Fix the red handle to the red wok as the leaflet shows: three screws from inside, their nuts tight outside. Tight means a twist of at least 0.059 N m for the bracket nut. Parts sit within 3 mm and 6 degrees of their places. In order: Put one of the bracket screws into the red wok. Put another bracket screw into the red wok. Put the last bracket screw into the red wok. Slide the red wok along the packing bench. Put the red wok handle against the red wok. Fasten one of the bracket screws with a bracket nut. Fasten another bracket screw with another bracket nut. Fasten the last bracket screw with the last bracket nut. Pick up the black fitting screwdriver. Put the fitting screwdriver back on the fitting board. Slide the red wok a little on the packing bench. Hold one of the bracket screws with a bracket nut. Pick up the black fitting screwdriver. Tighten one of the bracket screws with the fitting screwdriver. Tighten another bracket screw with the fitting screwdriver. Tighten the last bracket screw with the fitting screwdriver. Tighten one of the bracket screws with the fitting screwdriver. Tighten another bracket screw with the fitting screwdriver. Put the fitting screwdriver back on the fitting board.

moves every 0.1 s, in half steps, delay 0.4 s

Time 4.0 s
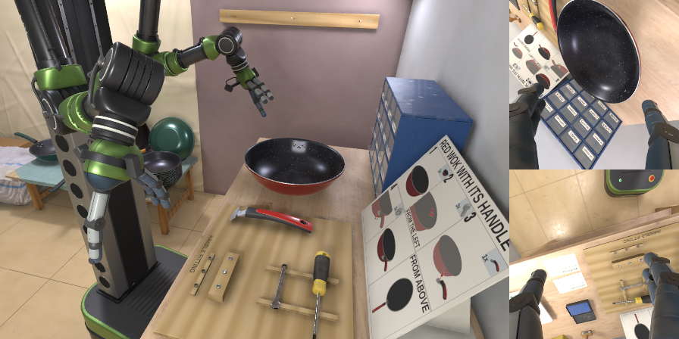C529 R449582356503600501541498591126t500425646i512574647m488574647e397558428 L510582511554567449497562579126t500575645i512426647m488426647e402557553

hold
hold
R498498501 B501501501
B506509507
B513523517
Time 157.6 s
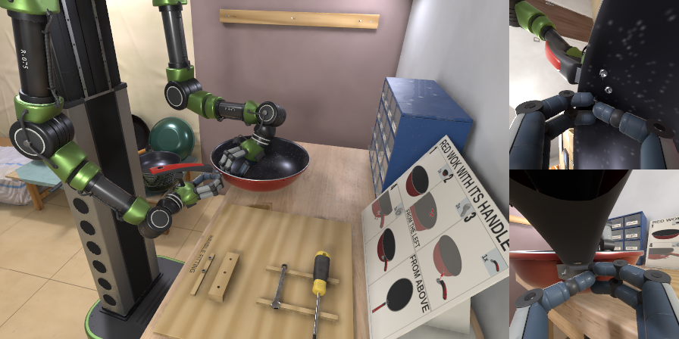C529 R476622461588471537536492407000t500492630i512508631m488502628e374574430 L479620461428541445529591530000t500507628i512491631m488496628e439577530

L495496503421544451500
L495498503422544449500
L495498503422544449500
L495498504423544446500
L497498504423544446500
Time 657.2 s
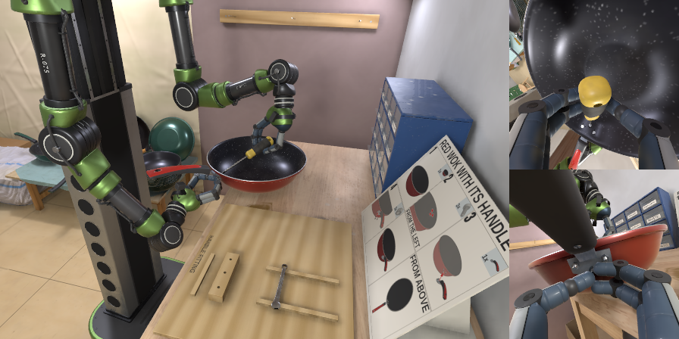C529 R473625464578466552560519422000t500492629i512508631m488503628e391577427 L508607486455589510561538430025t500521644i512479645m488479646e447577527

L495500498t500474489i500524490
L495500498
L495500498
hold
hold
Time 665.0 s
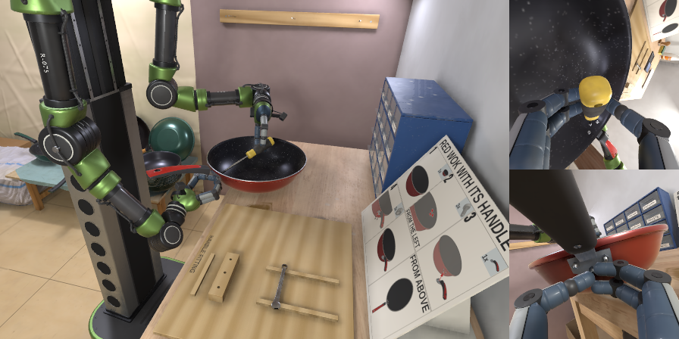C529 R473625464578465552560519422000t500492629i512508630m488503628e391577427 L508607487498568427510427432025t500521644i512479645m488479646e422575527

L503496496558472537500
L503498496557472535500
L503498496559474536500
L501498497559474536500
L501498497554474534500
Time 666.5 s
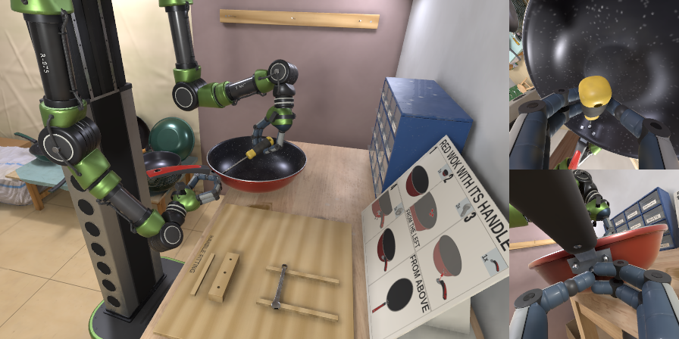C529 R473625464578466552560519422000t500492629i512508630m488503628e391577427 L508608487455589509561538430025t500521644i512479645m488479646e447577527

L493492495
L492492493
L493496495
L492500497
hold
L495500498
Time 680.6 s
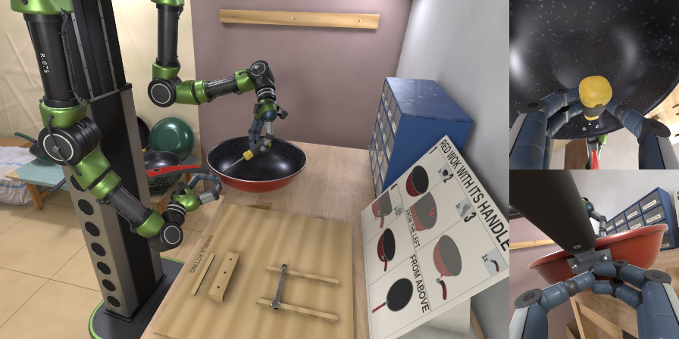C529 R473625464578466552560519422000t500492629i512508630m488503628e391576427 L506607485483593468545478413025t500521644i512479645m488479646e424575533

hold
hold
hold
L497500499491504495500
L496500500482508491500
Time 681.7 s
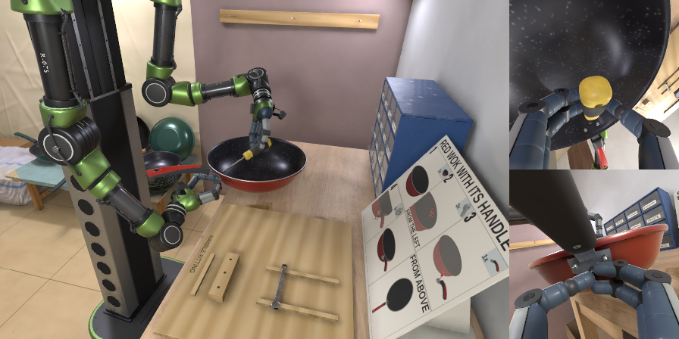C529 R473625464578465552560519422000t500492629i512508630m488503628e391577427 L506607485491586450532455417025t500521644i512479645m488479646e419574530

hold
L497500499504498505500
L496500497511494508500
L496498497516492510500
L496498497519492511500
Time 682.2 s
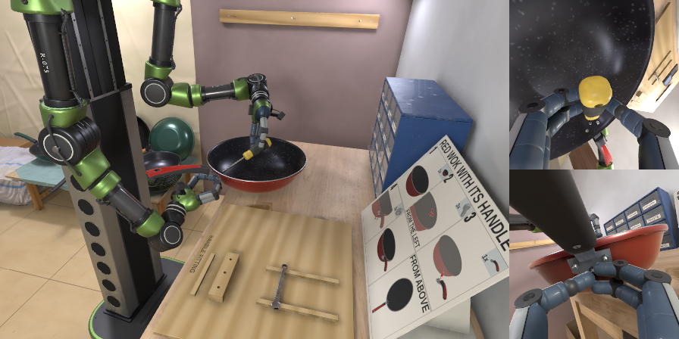C529 R473625464578465552560519422000t500492629i512508630m488503628e391577427 L506607485495581441524444421025t500521644i512479645m488479646e418574528

L500498500
L504498503
L506496504
L507494505
hold
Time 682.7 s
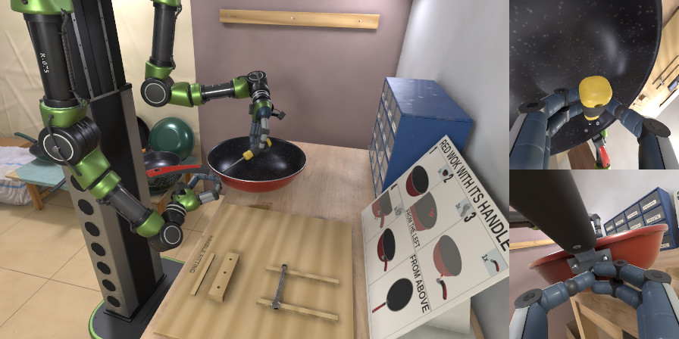C529 R473625464578465552560519422000t500492629i512508630m488503628e391577427 L506607485493585447530451418025t500521644i512479645m488479646e418574530

hold
L501498502
hold
hold
L504496503513494509500
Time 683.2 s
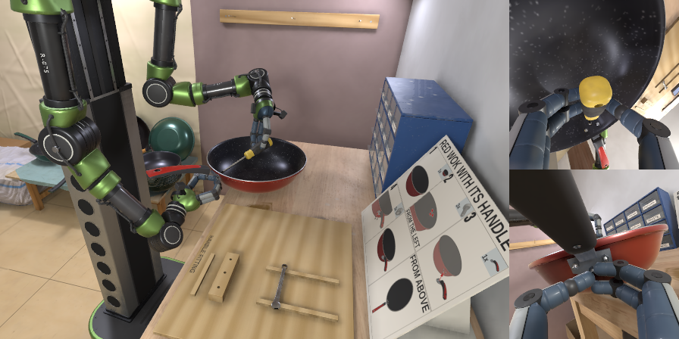C529 R473625464578465552560519422000t500492629i512508630m488503628e391577427 L507607486492586450532454417025t500521644i512479645m488479646e420575530

Rt500503499i500493495 L507492505527488518500
Rt500501500i500497499 L505488506538484524500
Rt500499500i500501500m500501500 L500486509542480527500
Rt500498500i500502500m500502500 L494488510543480526500
Rt500496500i500504500m500504500 L491490509543480526500
Rt500496500i500504500m500504500 L492494506543480526500
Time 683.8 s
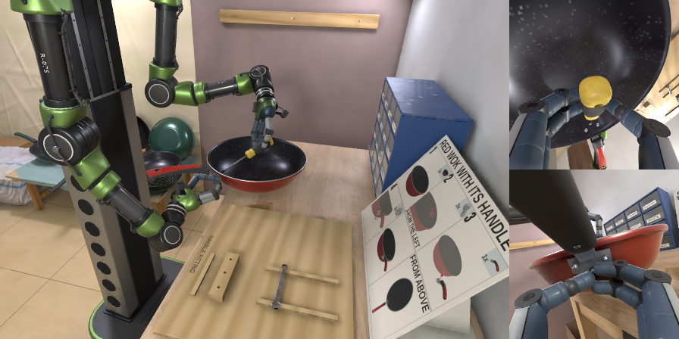C529 R473625464578465552560519422000t500492629i512508630m488503628e391577427 L508606487488589457537463415025t500521644i512479645m488479646e422575530

R497500499t500496500i500504500 L494496505543480528500
R492502497i500504501 L495496504543480528500
R488506493i500504501 L497498504543480528500
R481510489i500503501 L496498502544482527500
R476514487i500499500m500503501 L495498503542482527500
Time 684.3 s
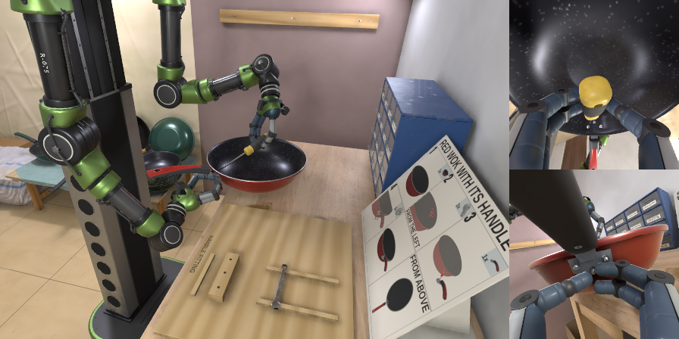C529 R473624464578465552560519422002t500489629i512510630m488506628e391576427 L506605489475595483552498415025t500521644i512479645m488479646e429576532

R471518485i500498500m500503501 L496496502531488518500
R471522485t500500501m500504502 Lt500473488i500523491
R474532497490504503500
R482544513479506503500
R487562528462510505500m500501501
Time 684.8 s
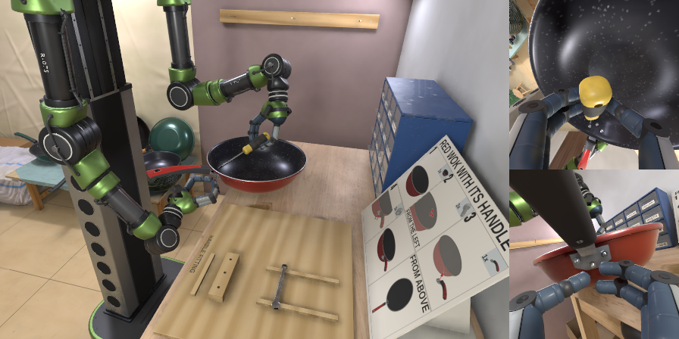C529 R471626462578466552560519422007t500487629i512514630m488508628e391576428 L505605490457590506560533427025t500521644i512479645m488479646e441577529

R490578540449512505500
R494590543434514501500
R498594541425510496500
R500590538420506490500
R502584532417502484500
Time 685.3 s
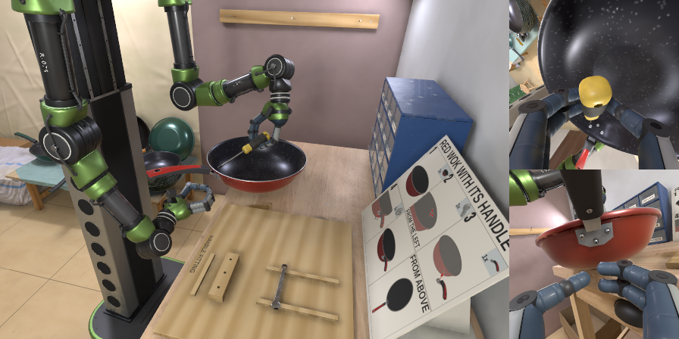C529 R467635464581474553556510418008t500487630i512512630m488512630e391576429 L505605490455589510560538430025t500521644i512479645m488479646e444577528

R506574530416498478500
R505564529419494475500
R504554527421492469500
R501546526424490466500
R498536523425488463500
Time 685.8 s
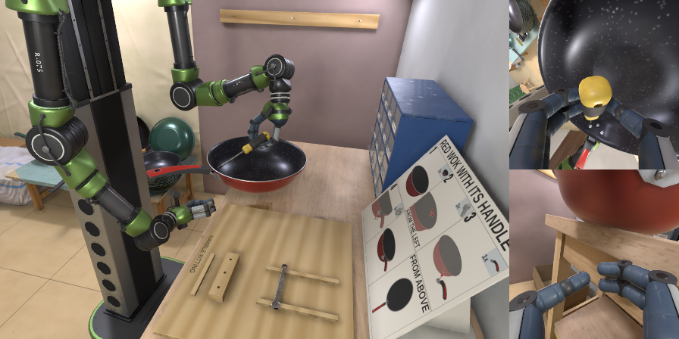C529 R467654472583497555550464422008t500487630i512512630m488512630e385576426 L505605490455589510560538430025t500521644i512479645m488479646e444577528

R497528521428488461500
R494518516433490461500
R494512510437496462500
R492500502443500461500
R490492494449504458500
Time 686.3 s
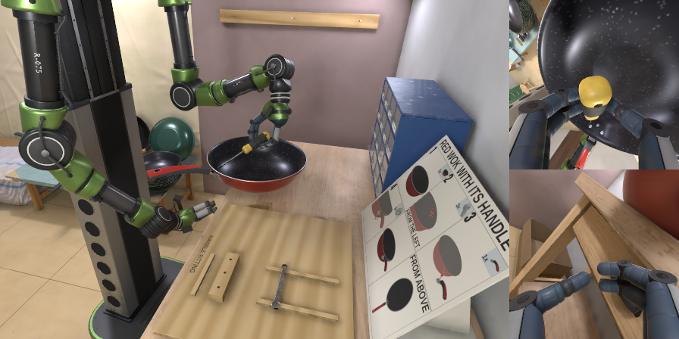C529 R468664477581508558542422453008t500487630i512512630m488512630e383575419 L505605490455589510560538430025t500521644i512479645m488479646e444577528

R489482486452506456500
R486474480453504454500
R482460477453502449500
R482448477453498443500
R482432476454498436500
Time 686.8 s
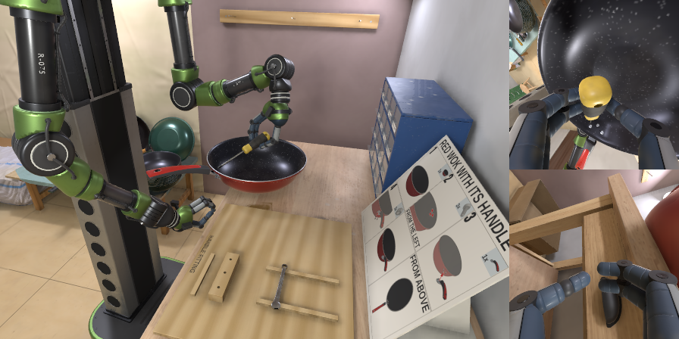C529 R466666479582511556515401497008t500487630i512512630m488512630e385574411 L505605490455589510560538430025t500521644i512479645m488479646e444577528

R485422474456498432500
R488406470461502428500
R492394469467506427500
R494386465472512429500
R498386463479518433500
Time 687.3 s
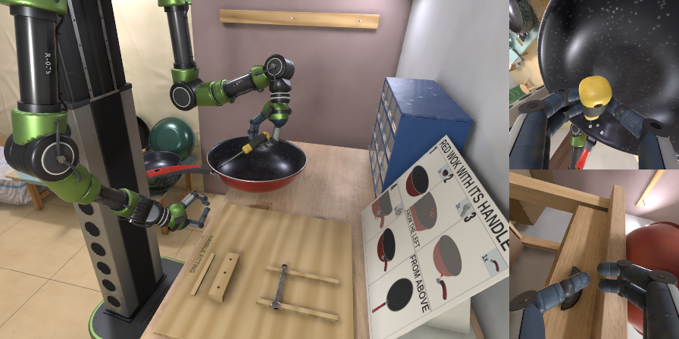C529 R464658474584500555482405527008t500487630i512512630m488512630e390573402 L505605490455589510560538430025t500521644i512479645m488479646e444577528

R499400465486520444500
R501420471493518457500
R506446486498512472500
R515466499499508485500
R518480509
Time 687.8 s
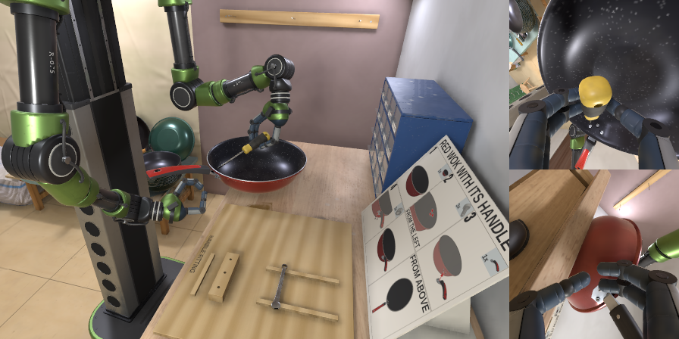C529 R462635467579471554442436550008t500487630i512512630m488512630e394572395 L505605490455589510560538430025t500521644i512479645m488479646e444577528

R519486511
R513492509
hold
hold
hold
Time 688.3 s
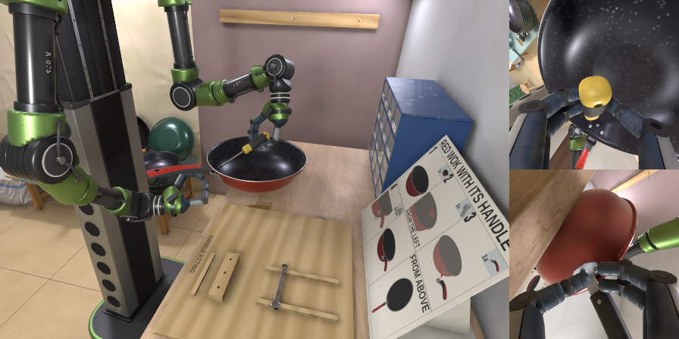C529 R464625465577460549437446556008t500487630i512512630m488512630e392572396 L505605490455589510560538430025t500521644i512479645m488479646e444577528

hold
R504490505500498500500
R510482506
R512480507
R512486507
R510490506
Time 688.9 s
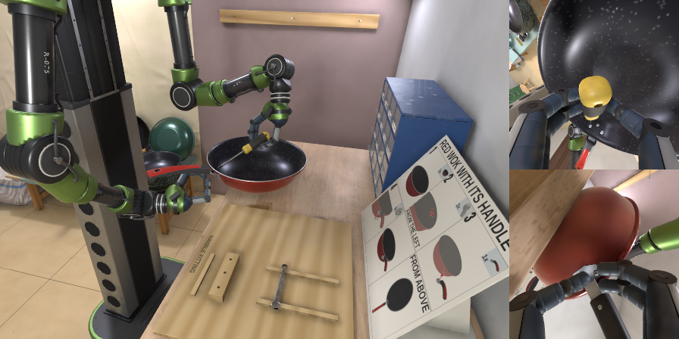C529 R466624466577460549437446556008t500487630i512512630m488512630e391572397 L505605490455589510560538430025t500521644i512479645m488479646e444577528

R508492507
R507494505
R505496506
R504496505
hold
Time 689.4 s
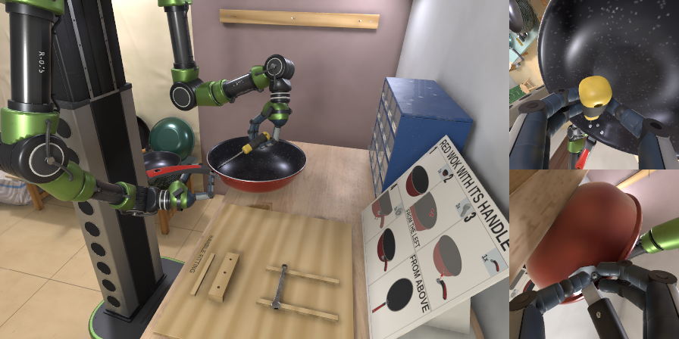C529 R468622467577460550436446555008t500487630i512512630m488512630e388571397 L505605490455589510560538430025t500521644i512479645m488479646e444577528

Rm500501501
hold
hold
R499498503t500505500i500495500m500496501
hold
Rt500505500i500495500
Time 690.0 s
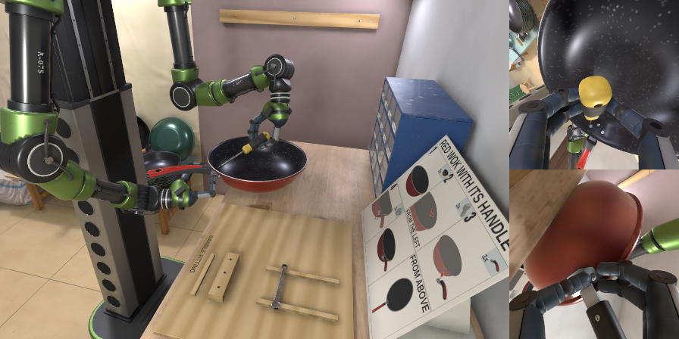C529 R470621468577460550436446555007t500487630i512512630m488511630e387571398 L505605490455589510560538430025t500521644i512479645m488479646e444577528

Rt500500499i500495500m500496501
Rt500502499i500500499m500500499
Rt500504497i500499499m500499499
Rt500504498
Rt500504498m500499500
hold
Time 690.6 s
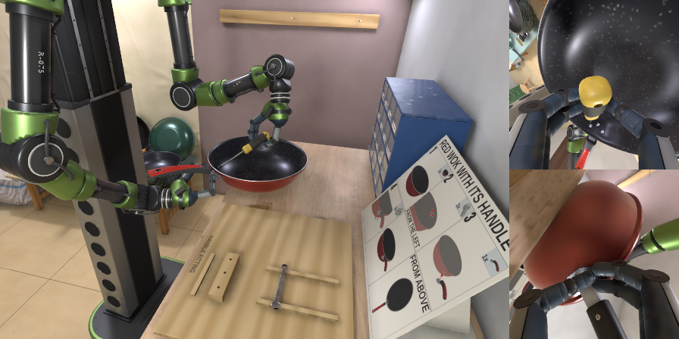C529 R470621468577459550436446555000t500491630i512506631m488506630e387572398 L505605490455589510560538430025t500521644i512479645m488479646e444577528

Ri500499500
hold
R499498503
hold
Rm500499500
hold
Rt500501500
Rt500499500i500501500m500501500
Rt500498500i500503500m500502500
R498500501t500496500i500504500m500504500
R498500501t500496500i500504500m500505500
Ri500503500
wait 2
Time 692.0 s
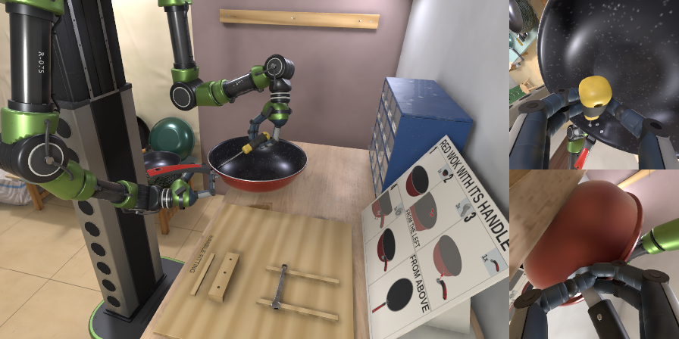C529 R470621468577459550436446555000t500492628i512507630m488506629e387572398 L505605490455589510560538430025t500521644i512479645m488479646e444577528

R496500502t500499500
R497500504
R497502504
R498502505t500499501i500501501m500500501
Rm500501501
hold
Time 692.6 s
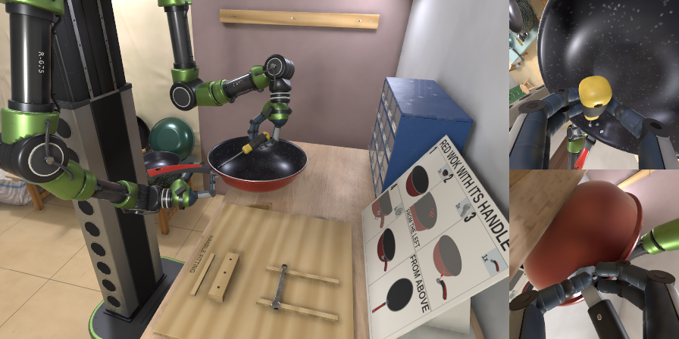C529 R470621468577460550436446555005t500489628i512510630m488511629e387572398 L505605490455589510560538430025t500521644i512479645m488479646e444577528

Ri500501500m500501501
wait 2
Rm500501501
R499500503t500504500i500496500m500497501
Rt500505500m500496501
Ri500495500
Rt500505500i500495500m500495500
Rt500501500i500499500m500499500
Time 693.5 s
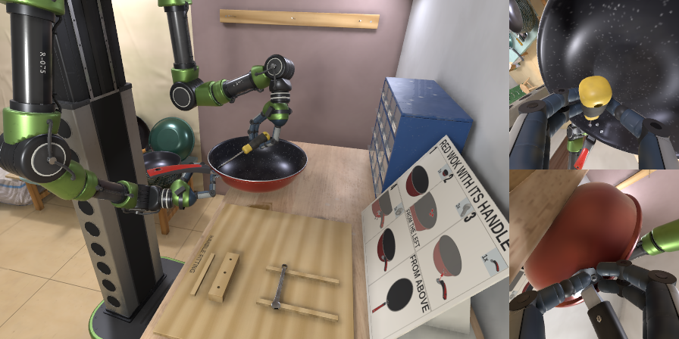C529 R469621468577459550436446555007t500487629i512512630m488511630e388572398 L505605490455589510560538430025t500521644i512479645m488479646e444577528

Rt500503498i500498499m500498499
Rt500504497m500497498
Rt500505497i500497498m500496498
hold
R499498503t500506497m500495498
Rt500506496i500498499
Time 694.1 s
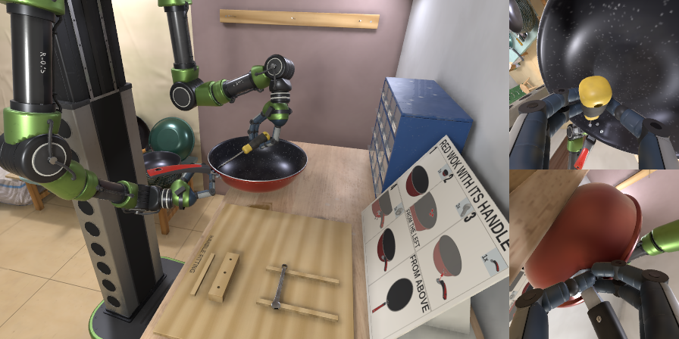C529 R470621469577460550436446555000t500493629i512505630m488507630e388572398 L505605490455589510560538430025t500521644i512479645m488479646e444577528

Rt500507496i500498499
Rt500507495i500497499m500494497
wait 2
L495496503500498500500
L492494502500496500500
L491494500
L493496499
L493500499
L493500499
L495500498
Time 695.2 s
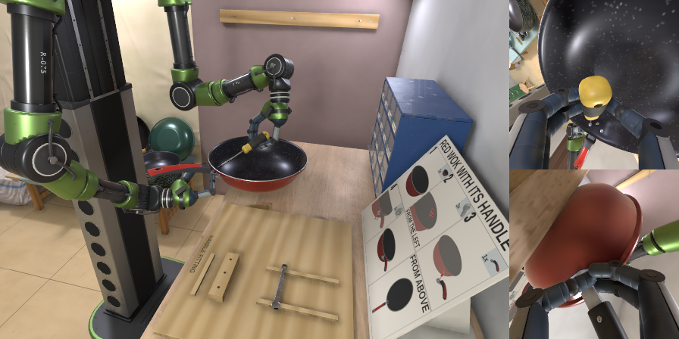C529 R470622469577460550436446555000t500493629i512502629m488507630e388572399 L505604490455589509561538431025t500521644i512479645m488479646e444577528

L495500498
L495500498
hold
L496500500
hold
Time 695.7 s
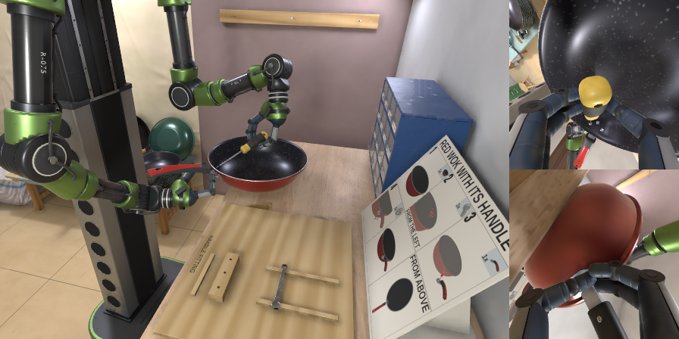C529 R470622469577460550436446555000t500493629i512502629m488507630e388572399 L504604490455589509561538431025t500521644i512479645m488479646e443577529

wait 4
L496500500
hold
hold
Rt500505497i500499499m500495498
Rt500502499m500498499
Rt500499500i500501500m500501500 L498498501
Rt500498500i500502500m500502500
R499500503t500496500i500504500m500504500
Rt500495500i500505500m500506501
hold
Rm500505501
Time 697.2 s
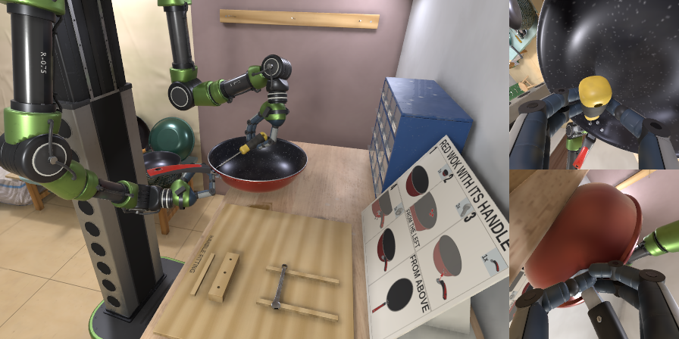C529 R470621469577459549436446555000t500493629i512503629m488507630e388572399 L503605489455589509561538431025t500521644i512479645m488479646e443577529

hold
Rm500504501
R501498502m500504501
R502498504m500503501
hold
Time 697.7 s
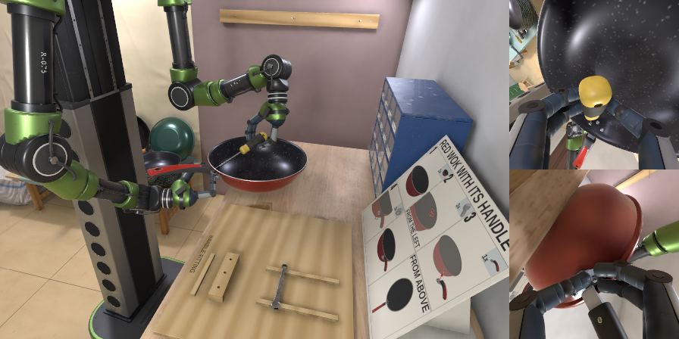C529 R470622469577460550436446555005t500487629i512508629m488511629e388572399 L503605489455589509561538431025t500521644i512479645m488479646e443577529

Rm500502502
Rt500504500i500498502m500499502
Ri500497502m500497502
Rt500505500
Rt500505500i500497500m500496501
Rm500496501
Rm500496501
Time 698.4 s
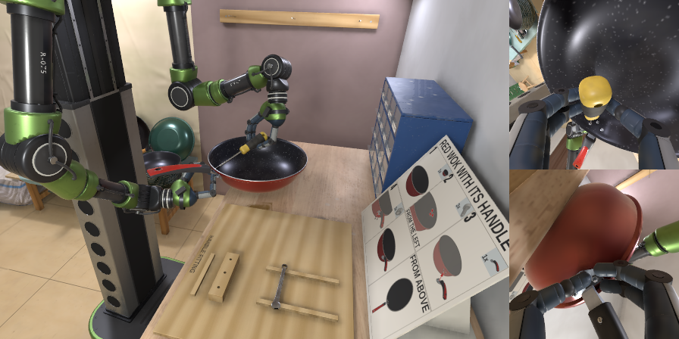C529 R470622469577459550436446555004t500489629i512508630m488513629e388572399 L503605489455589509561538431025t500521644i512479645m488479646e443577529

R501496502t500499500m500495500
Rt500502498i500498499m500498499
Rt500506496i500496498m500497497
R501498502t500509495i500495497m500496497
hold
hold
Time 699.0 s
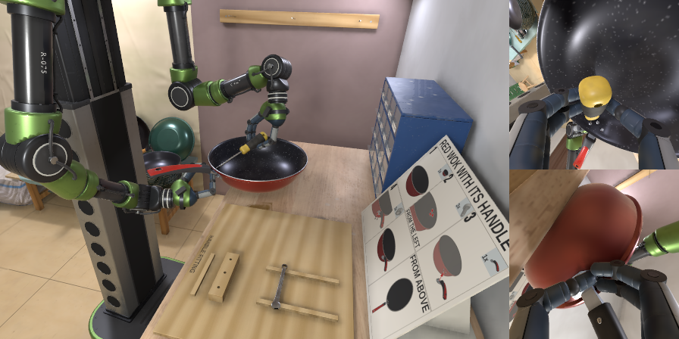C529 R470622469577459550436446555000t500493630i512505631m488509631e388572399 L503605489455589509561538431025t500521644i512479645m488479646e443577529

Rm500494497 L496498500491504495500
L494498501484506490500
L493498503474512484500
L493498503467514478500
L493498503462516476500
L495498503465516479500
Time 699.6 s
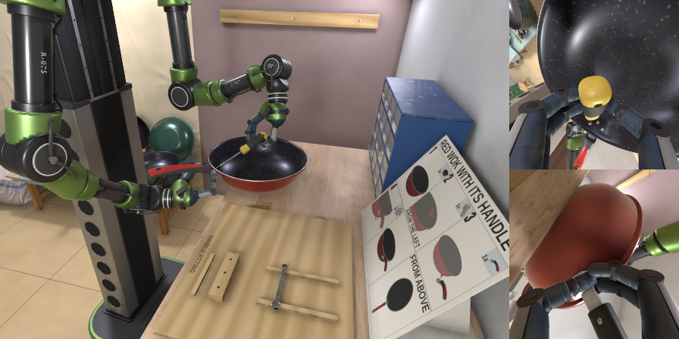C529 R470622469577459550436446555000t500494629i512502629m488510630e388572399 L503605489455589509561538431025t500521644i512479645m488479646e443577529

L495498503475510485500
L496500500487506491500
hold
hold
hold
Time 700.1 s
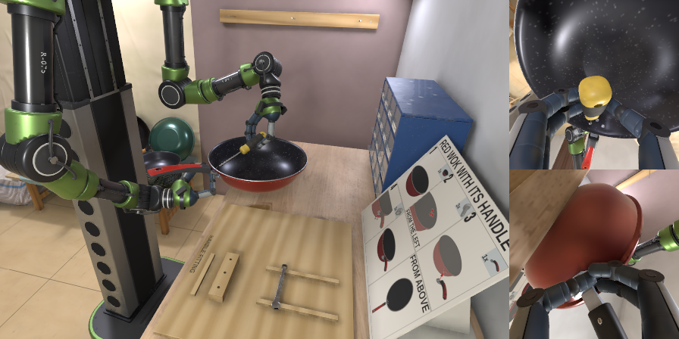C529 R470622469577459550436446555000t500494629i512502629m488510630e388572399 L503604489468594493558513420025t500521644i512479645m488479646e432577532

L496500502492504497500
L496500502485506492500
L495500503474512484500t500472487i500522491m500523491
L495500503467514478500
L494500505462516476500
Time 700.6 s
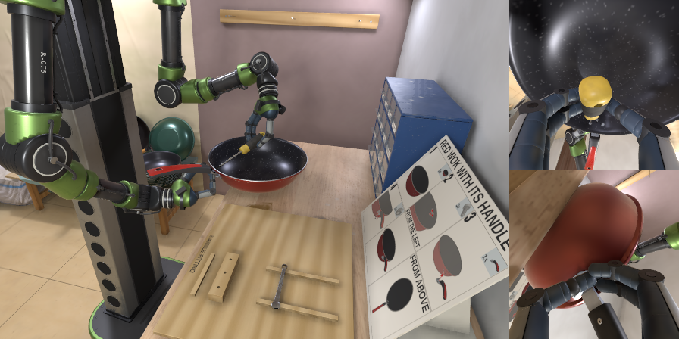C529 R470622469577459549436446555000t500494629i512502629m488510630e388572399 L503604489472595488556506417025t500521644i512479645m488479646e430576533

L495500504465514477500
L495500503475510485500
L496500500487506491500
L497500499
hold
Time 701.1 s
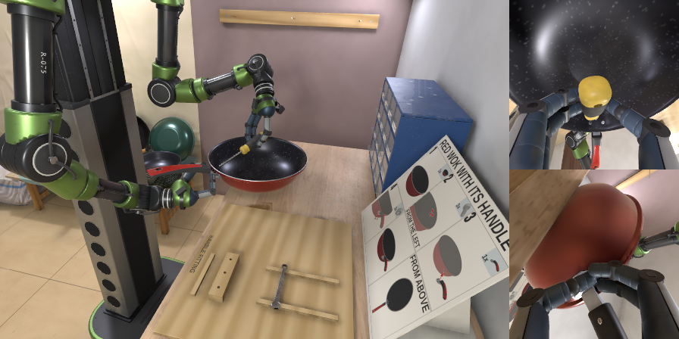C529 R470622469577459550436446555000t500494629i512502629m488510630e388572399 L503605489479595476550490414025t500521644i512479645m488479646e423575532

hold
hold
L496500502492504497500
L496500502485506492500
L495500503475512485500
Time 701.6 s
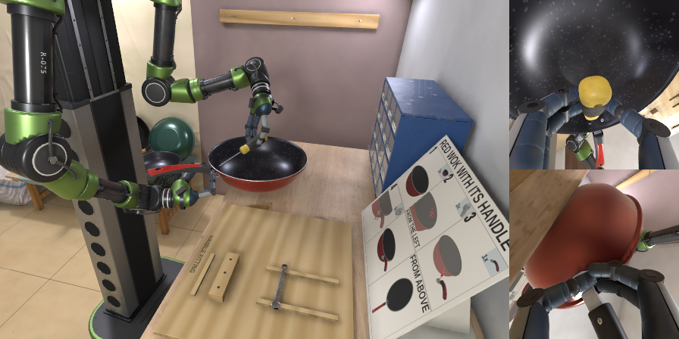C529 R470622469577459549436446555000t500494629i512502629m488510630e388572399 L503604489486592465544474414025t500521644i512479645m488479646e419574531

L495502503467514478500
L495502504464516475500
L495502504465514477500
L496500502475510485500
hold
hold
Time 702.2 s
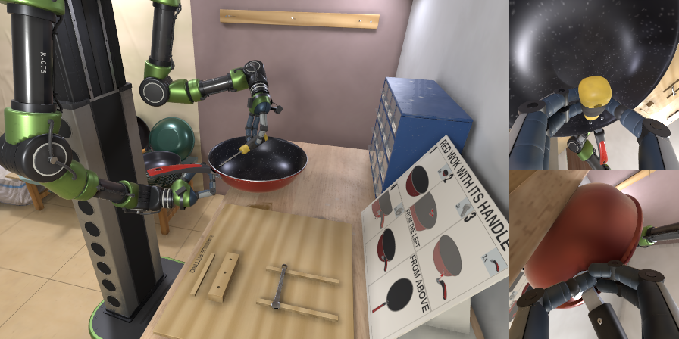C529 R470622469577459550436446555000t500494629i512502629m488510630e388572399 L503604490490589455537462415025t500521644i512479645m488479646e417574529

L497500499497502499500
hold
hold
hold
L496500502494504496500
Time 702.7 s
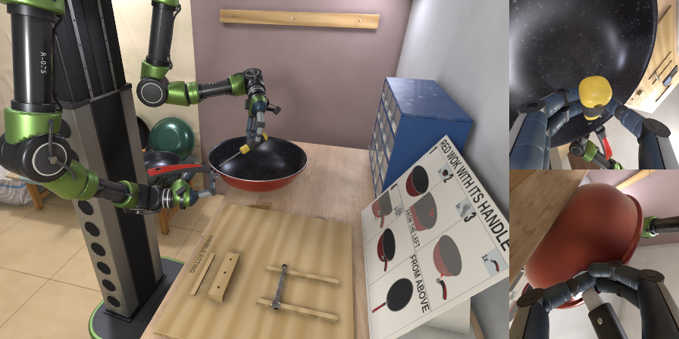C529 R470622469577459549436446555000t500494629i512502629m488510630e388572399 L503604490495581442527445421025t500521644i512479645m488479646e415573527

L496502502485506492500
L496502502475512485500
L496502502465514479500
L497502504465516477500
L497502504465514479500
